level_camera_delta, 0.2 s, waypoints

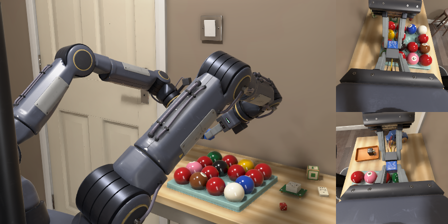R 135 367 1144, -63 64 44, 57 0 82, 27. L 100 368 1168, 62 64 -46, -60 0 -80, 31. Base. Camera 492, 0 25 97, 100 1 0

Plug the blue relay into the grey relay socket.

R490499504498503498474 L507499492498501498469 B500500500
